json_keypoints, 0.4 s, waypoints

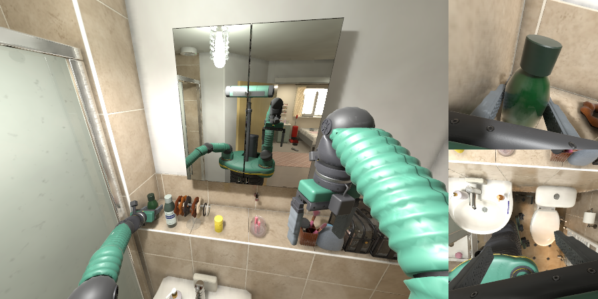R 361 -269 1535, 0 0 -100, 0 -100 0, 110. L 880 290 1231, 92 -16 -37, -17 -99 0, 63. Base. Camera 127 -13 1852, 93 -13 -35, -14 -99 0
{"right": {"points": [361.1, -269.4, 1654.6, 360.9, -204.4, 1534.6, 360.7, -334.4, 1534.6]}, "left": {"points": [770.0, 308.5, 1275.5, 872.8, 248.7, 1231.0, 886.9, 330.7, 1231.0]}, "base": [0.0, 0.0, 0.000]}

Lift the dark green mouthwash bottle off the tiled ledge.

{"right": {"points": [369.7, -245.5, 1644.0, 379.2, -182.6, 1524.0, 358.9, -308.3, 1524.0]}, "left": {"points": [746.4, 312.3, 1285.2, 850.5, 260.4, 1240.6, 861.8, 326.4, 1240.6]}, "base": [0.0, -0.1, 0.000]}
